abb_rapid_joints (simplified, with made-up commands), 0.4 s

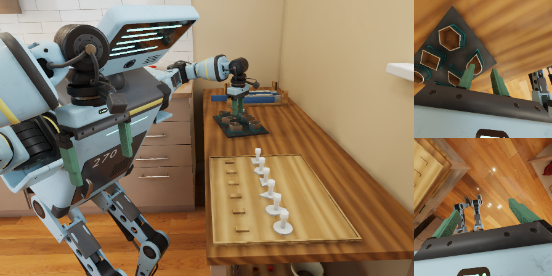R joints 159 57 -87 118 125 -109 68, 378 -261 296, 0 0 -100, 0 -100 0, 110. L joints 118 115 -75 113 -84 99 -11, 269 601 124, -1 1 -100, -18 -98 -1, 37. Torso joints 311. Base. Camera 784 -570 549, -46 79 -40, 87 50 -2
T_ROB_R: MoveAbsJ [159.4,56.9,-86.7,117.7,124.5,-109.1,67.5], v10, fine, tool0;
T_ROB_R: g_MoveTo 110.0;
T_ROB_L: MoveAbsJ [117.7,114.8,-74.5,113.5,-84.4,98.9,-10.8], v10, fine, tool0;
T_ROB_L: g_MoveTo 37.1;
Set_torso [310.5];
Set_base [0.0,0.0,0.0];

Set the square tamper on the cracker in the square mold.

T_ROB_L: MoveAbsJ [115.1,103.0,-70.8,118.5,-83.3,99.1,1.9], v300, fine, tool0;
Set_base [0.2,-0.1,0.0];
